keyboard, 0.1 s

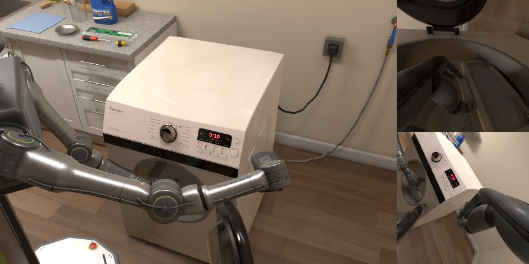R 199 990 972, 19 94 30, -23 -25 94, 0, tips 18 49 147, 25 62 149, 5 60 148, -15 62 145, -33 64 130. L -154 1477 1382, 32 63 71, -92 3 39, 50, tips 17 -8 148, 17 -99 149, 8 -53 75, -12 -51 67, -26 -50 61. Camera 1967, -2 62 78, 100 3 0

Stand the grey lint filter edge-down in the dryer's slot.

R> f10 L> f10 x15
